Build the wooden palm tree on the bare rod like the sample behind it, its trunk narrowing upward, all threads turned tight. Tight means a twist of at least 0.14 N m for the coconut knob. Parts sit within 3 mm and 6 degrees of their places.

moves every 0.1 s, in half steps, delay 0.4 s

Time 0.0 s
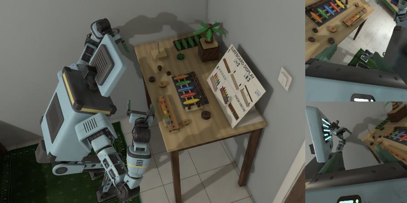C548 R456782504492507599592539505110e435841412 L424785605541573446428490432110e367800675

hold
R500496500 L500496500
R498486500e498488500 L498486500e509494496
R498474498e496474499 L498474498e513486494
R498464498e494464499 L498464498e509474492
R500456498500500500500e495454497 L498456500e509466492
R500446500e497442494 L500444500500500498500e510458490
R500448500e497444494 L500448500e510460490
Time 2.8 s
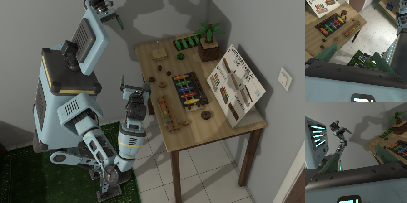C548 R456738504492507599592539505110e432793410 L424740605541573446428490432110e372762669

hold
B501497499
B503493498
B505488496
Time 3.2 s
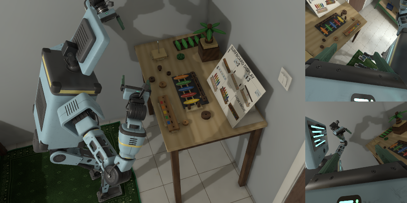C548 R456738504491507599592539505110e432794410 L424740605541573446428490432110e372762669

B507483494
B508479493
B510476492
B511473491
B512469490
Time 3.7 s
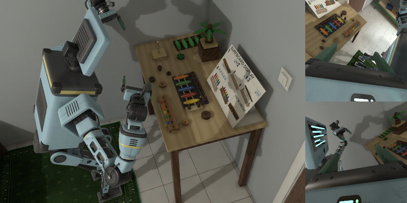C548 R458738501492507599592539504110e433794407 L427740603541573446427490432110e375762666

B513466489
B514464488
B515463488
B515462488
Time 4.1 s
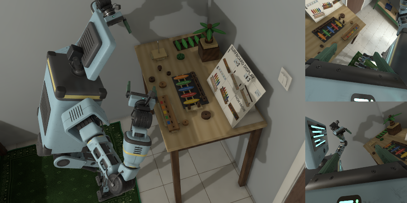C548 R465738491494507600592539502110e438793398 L436740593539573445426490434110e386762658

B515462487
B515462487
B515462487
B515463488
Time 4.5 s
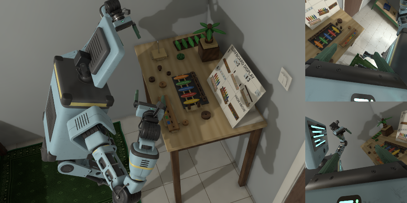C548 R475738475498507600592539499110e445793383 L450740578537573443423490436110e401762645

B514465489
B513468490
B512471490
B511474491
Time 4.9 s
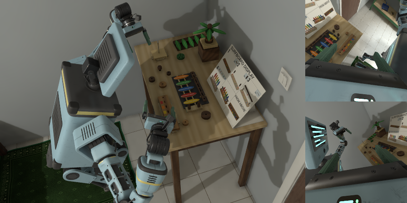C548 R485738458502507600592539496110e451793367 L464740561535573442421490439110e418762630

B509477492
B508480494
B506485495
B504489496
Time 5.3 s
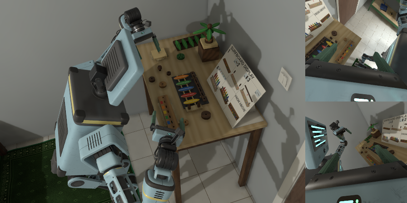C548 R494738442505507600592539493110e457793353 L476740547533574441419490442110e432762617

B502494498
hold
hold
hold
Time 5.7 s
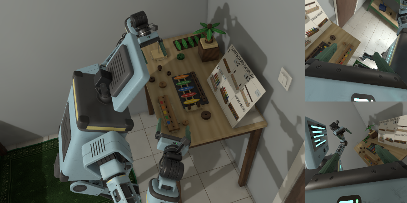C548 R499738432507507600592539491110e460793344 L483740537532574440418490444110e441762609

hold
hold
hold
hold
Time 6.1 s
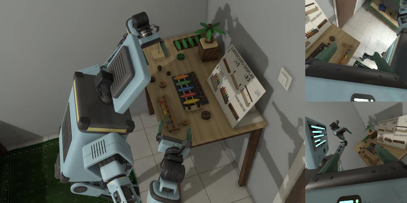C548 R499738431507507599592539491110e460793342 L484740536532573440418490444110e442762607

L523530494500490500472
L552562486500476500500
L577582478502460498500
L589588474502448498500
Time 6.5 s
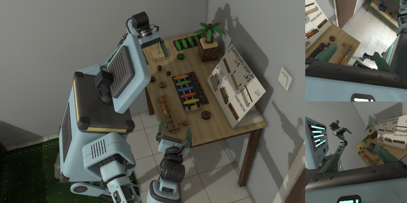C548 R499738431507507599592539491110e460793342 L484740536532573440418490444110e442762607

L594590471502438498500
L597590472504434497500
L593588475504430497500
L587586478504430497500
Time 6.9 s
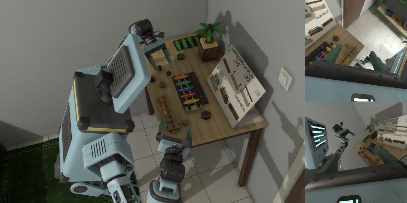C548 R499738431507507599592539491110e460793342 L493751534542574447428491431082e442766607

L580584481504430497500
L574586484504428499500
L569592487504428499500
L563598490504428499500e557514412
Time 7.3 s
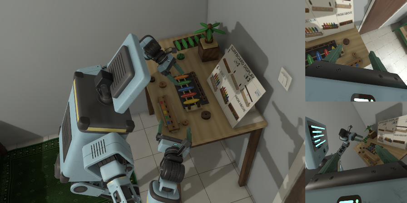C548 R499738431507507599592539491110e460793342 L513770528562574473467493406082e450770602

L560604495504428499500e548492418
L557608498504430499500e545484410
L553614502504432501500e541504401
L547616504504438501500e534516398
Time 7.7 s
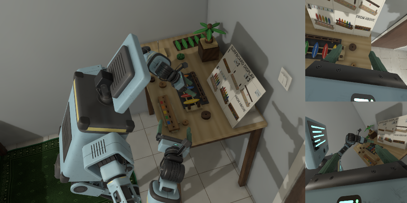C548 R499738431507507599592539491110e460793342 L529789525567574509518495402082e464774587

L538610507502448502500e524530410
L530596509502460500500
L522580510500478500500
L518560509
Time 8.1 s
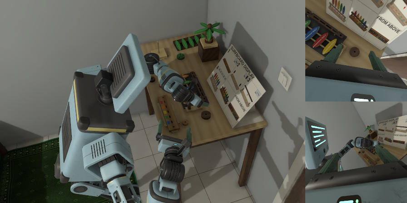C548 R499738431507507599592539491110e460793342 L542812525553574542563498423082e474774568

L510534508
hold
L500500500
hold
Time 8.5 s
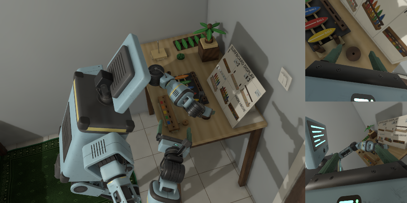C548 R499738431507507599592539491110e460793342 L548834526538573556583500444082e478782553

L500502498
L493514497
L485526495
L490532500
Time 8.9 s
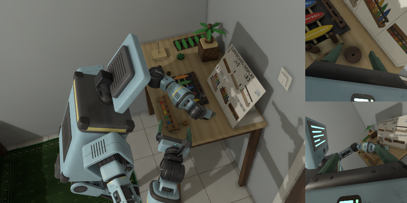C548 R499738431507507599592539491110e460793342 L549838527538573556583500444082e478784552

L501528506
L505518507
hold
hold
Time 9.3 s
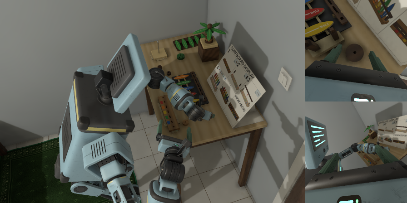C548 R499738431507507599592539491110e460793342 L548842526538574556583500444082e477786552

hold
L500500500500500500460
L500500500500498500460
L500500500500498500460
L500500498500500500460
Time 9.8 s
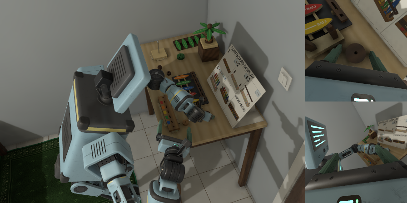C548 R499738431507507599592539491110e460793342 L548845527538573556583500444082e477788552

L500500500500500500490
L500500500500500500490
L498480500500500500490
L498446498
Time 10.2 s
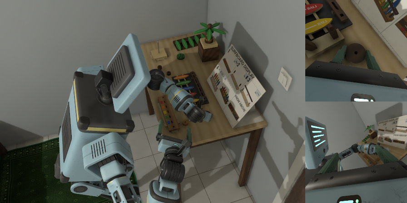C548 R499738431507507599592539491110e460793342 L548845527537573557583500445056e477788552

L496412501500498500500
L493388505500496500500
L488376512500496500500e502426522
L485374519500494500500e498410523
L481378532502494500500e490390524
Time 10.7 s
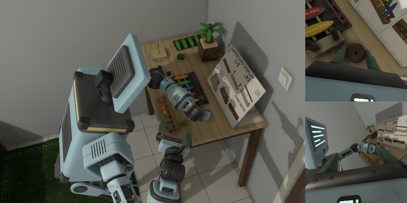C548 R499738431507507599592539491110e460793342 L548840527538573557583500445055e477785553

Re500498500 L480384544500494500500e477376531
L475392562500494500500e466388545
L467406577500492502500e455406555
L462422592500492502500e449428568
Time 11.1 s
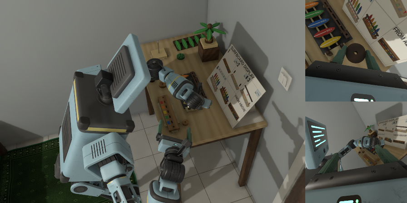C548 R499738431507507599592539491110e460794342 L546815529536573558585500447055e477770558

L458442603498492500500e446454581
L455462612498492500500
L452480617500492500500
L450492617502492502500
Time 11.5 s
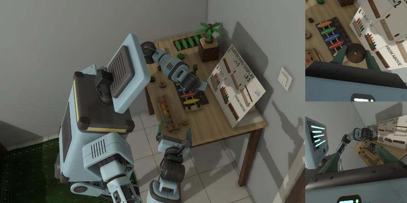C548 R499738431507507599592539491110e460793342 L540791542534573560587500451055e470746567

L450504617500492502500
L448514617500492500500
L448520615500492500500e424518575
L446524614500494500500
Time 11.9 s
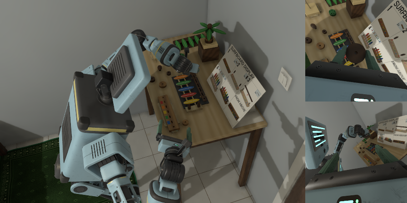C548 R499738431507507599592539491110e460794342 L530782565530573561590499456055e457740585

L445526612500494500500
L445532612500492500500
L445534610500492500500
L443534608500494502500
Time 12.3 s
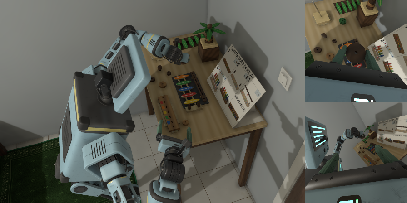C548 R499738431507507599592539491110e460793342 L518785590527573562592500461055e442744602

L441534608500494500500
L440536607500494500500
L440536607500494500500
L438536605502494500500
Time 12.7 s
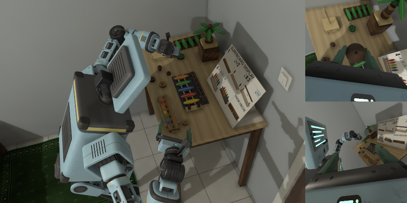C548 R499738431507507599592539491110e460794342 L505791613524574564594500466055e424751614

L438534603502494500500
L441532598500496500500
L447528589500496500500
L459524575
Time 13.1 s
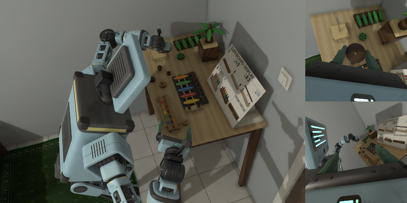C548 R499738431507507599592539491110e460794342 L492799636521574564595500470055e406761620

L476520557
L489516539
hold
hold
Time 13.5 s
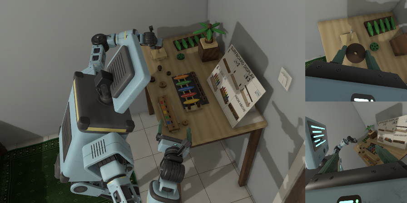C548 R499738431507507599592539491110e460793342 L479806656518574565596500473055e392768621

hold
hold
L508500521
L516502544
